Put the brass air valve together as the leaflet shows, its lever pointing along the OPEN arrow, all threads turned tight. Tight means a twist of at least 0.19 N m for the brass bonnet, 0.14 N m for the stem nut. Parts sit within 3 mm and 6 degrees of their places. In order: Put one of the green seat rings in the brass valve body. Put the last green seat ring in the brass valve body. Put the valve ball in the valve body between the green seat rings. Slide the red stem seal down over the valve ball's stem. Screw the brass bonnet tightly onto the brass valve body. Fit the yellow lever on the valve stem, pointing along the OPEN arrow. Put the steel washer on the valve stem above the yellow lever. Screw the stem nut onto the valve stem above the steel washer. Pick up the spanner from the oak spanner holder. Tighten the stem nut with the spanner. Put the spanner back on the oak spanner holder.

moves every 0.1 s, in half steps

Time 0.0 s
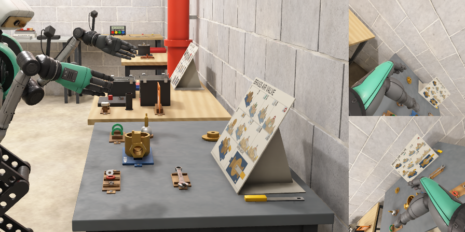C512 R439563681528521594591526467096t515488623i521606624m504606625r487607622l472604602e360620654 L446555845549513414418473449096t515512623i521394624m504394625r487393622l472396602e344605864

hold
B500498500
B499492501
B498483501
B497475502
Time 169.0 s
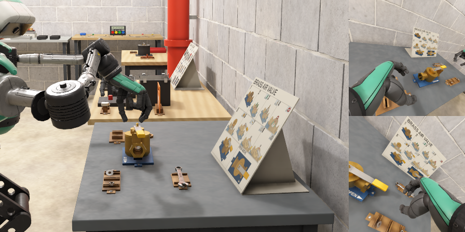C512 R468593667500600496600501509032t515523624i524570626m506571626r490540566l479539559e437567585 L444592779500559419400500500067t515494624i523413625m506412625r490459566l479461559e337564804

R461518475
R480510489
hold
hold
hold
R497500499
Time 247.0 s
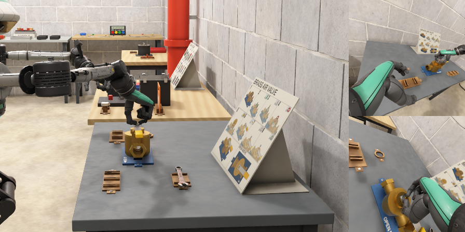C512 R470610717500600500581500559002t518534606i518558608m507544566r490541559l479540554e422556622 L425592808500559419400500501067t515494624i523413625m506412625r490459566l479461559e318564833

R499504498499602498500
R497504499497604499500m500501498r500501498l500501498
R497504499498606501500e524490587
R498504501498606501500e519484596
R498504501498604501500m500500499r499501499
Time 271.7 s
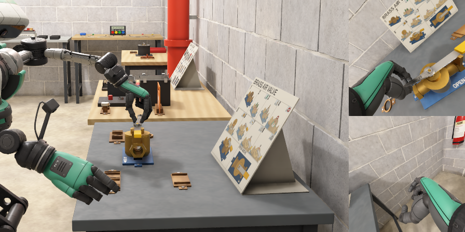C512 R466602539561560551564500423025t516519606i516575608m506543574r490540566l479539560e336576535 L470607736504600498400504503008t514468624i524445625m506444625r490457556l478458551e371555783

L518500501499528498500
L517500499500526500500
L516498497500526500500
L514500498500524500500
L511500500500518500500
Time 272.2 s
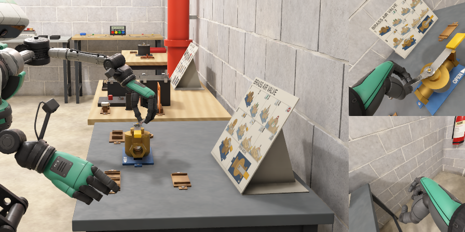C512 R466602539561560551564500423025t516519606i516575608m506543574r490540566l479539560e336576535 L474607735504600497403504525008t515468624i524445625m506444625r490457556l478458551e373554782

L506498499500510500500
L504498498499504498500
hold
hold
L504500500500508500500
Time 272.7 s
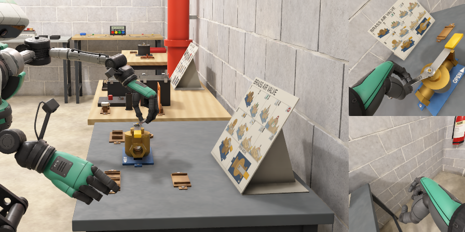C512 R466602539561560551564500423025t516519606i516575608m506543574r490540566l479539560e336576535 L475607735504600496405505530008t515468624i524445625m506444625r490457556l478458551e374554782

L510500498500518500500
L515500496500524500500
L517498495500526500500
L515498496502524499500
L511500495502518499500e518494492
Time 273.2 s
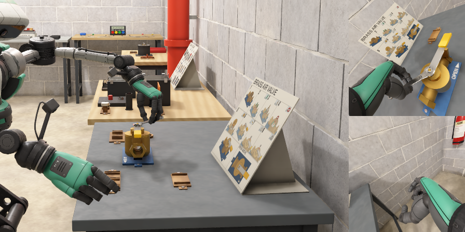C512 R466602539561560551564500423025t516519606i516575608m506543574r490540566l479539560e336576535 L479607733503600496414505550008t515468624i524445625m506444625r490457556l478458551e379554780

L506500498500512500500e513494494
L503498501
L501500502500502500500
hold
hold
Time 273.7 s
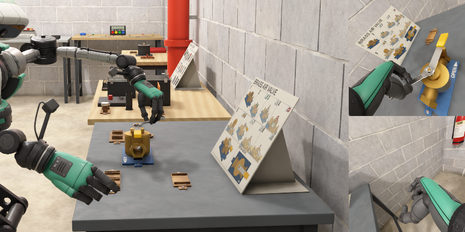C512 R466602539561560551564500423025t516519606i516575608m506543574r490540566l479539560e336576535 L479607733503600496416505554008t515468624i524445625m506444625r490457556l478458551e380553780

L506500498500508500500
L511500495500516500500
L514498492500524500500
L514500492500526500500
L514500492500524500500
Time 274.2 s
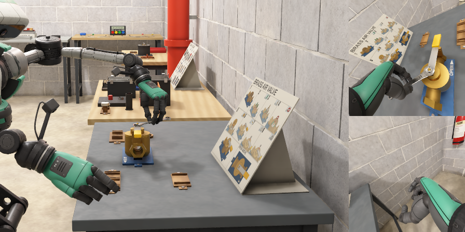C512 R466602539561560551564500423025t516519606i516575608m506543574r490540566l479539560e336576535 L482607731502600496426505567008t515468624i524445625m506445625r490457556l478458551e385553778

L510500493500518500500
L506500498500512500500
L504498500
hold
Lt500480493m499509496
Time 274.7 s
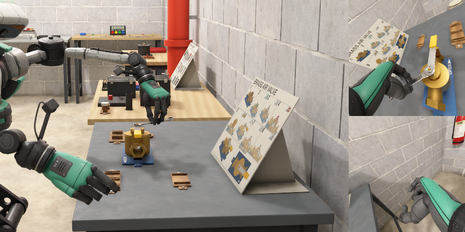C512 R466602539561560551564500423025t516519606i516575608m506543574r490540566l479539560e336576535 L483607730502600495432505574008t515468624i524445625m506445625r490457556l478458551e388554777

L501500502
hold
L501500502500502500500
L506500498500508500500
L508500494500516500500
L511500491500522500500
L512500488500526500500e530500483
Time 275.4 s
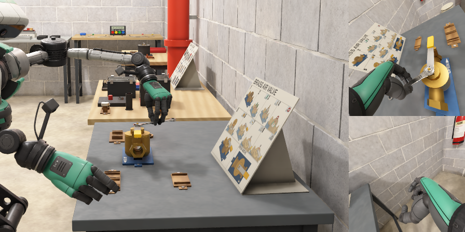C512 R466602539561560551564500423025t516519606i516575608m506543574r490540566l479539560e336576535 L484607729501600495439505579008t515468624i524445625m506445625r490457556l478458551e391555775

L510500489500524500500e530498483
L509498490500520500500e524502485
L507498495500512500500e513498490
L504498498e507496495
L501500502502502499500
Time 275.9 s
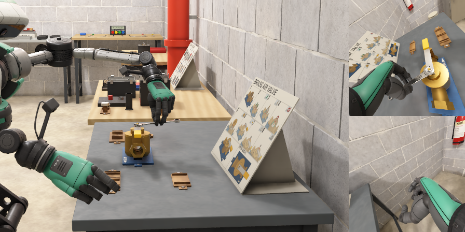C512 R466602539561560551564500423025t516519606i516575608m506543574r490540566l479539560e336576535 L486607726501600494453505588008t515468624i524445625m506445625r490457556l478458551e396554772

L503502501
L503498501500500500500
Lt499480493
hold
L501500502500496500500
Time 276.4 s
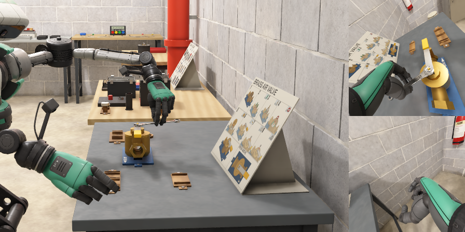C512 R466602539561560551564500423025t516519606i516575608m506543574r490540566l479539560e336576535 L486607726501600495454505589008t515468624i524444625m506445625r490457556l478458551e396554772

L500500504500492500500
L499500507500490500500
L497500508500490500500
L497500508500490500500
L495500504500492500500
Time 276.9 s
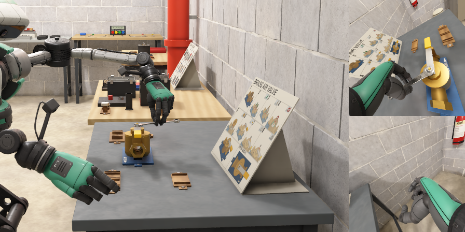C512 R466602539561560551564500423025t516519606i516575608m506543574r490540566l479539560e336576535 L485607727501600494447505585008t514468624i524444625m506444626r490457556l478458551e394554773

hold
L498498501500498500500
hold
hold
hold
L500498500500502500500
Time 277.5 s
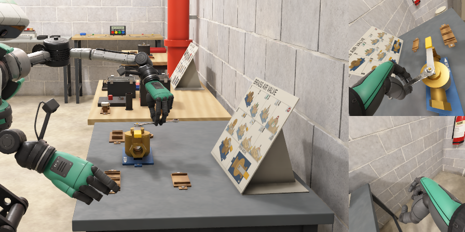C512 R466602539561560551564500423025t516519606i516575608m506543574r490540566l479539560e336576535 L485607728501600495445505583008t514468624i524445625m506444626r490457556l478458551e393554774

L501498497500504500500
L501500497
hold
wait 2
L501498502
L504498505
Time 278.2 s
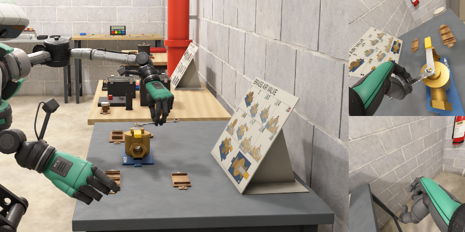C512 R466602539561560551564500423025t516519606i516575608m506543574r490540566l479539560e336576535 L485607727501600494446505584008t514468624i524445625m506444626r490457556l478458551e394554774

L505498507
L506500508
L508500509
L508498509
L508488509
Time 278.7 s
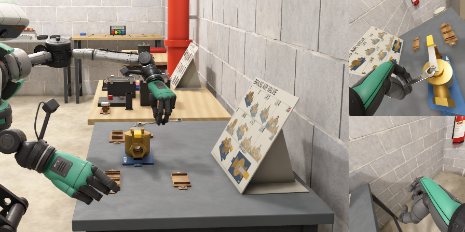C512 R466602539561560551564500423025t516519606i516575608m506543574r490540566l479539560e336576535 L488607730501600494446505584008t513467624i524445625m506444626r490457556l478458551e395555773

L507480510t503481494i498511496m500511495
L500480511502494499500
L494484511502484499500
L487490514501474497500
L480494515501468497500
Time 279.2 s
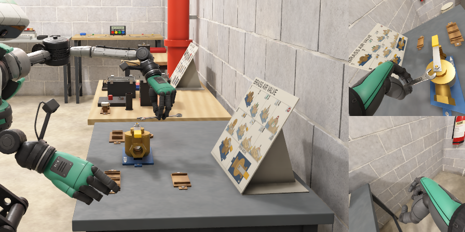C512 R466602539561560551564500423025t516519606i516575608m506543574r490540566l479539560e336576535 L487603733503600496438505578008t513468624i525446625m507444626r490457556l478458551e391553775

L477498517501466497500t504479493i497509496e452492525
L477498517500464496500e451494519
L477498517500464496500e453496518
L476500515501464497500e457502516
L477498512499464498500e460500513
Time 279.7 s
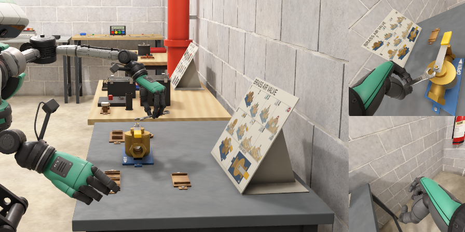C512 R466602539561560551564500423025t516519606i516575608m506543574r490540566l479539560e336576535 L482603737507600498417507556008t514468624i524446625m507445626r490457556l478458551e379553780

L473500509500464500500
L472500506500464500500
L471500504500462500500
L471500504500462500500
L471498504500464500500
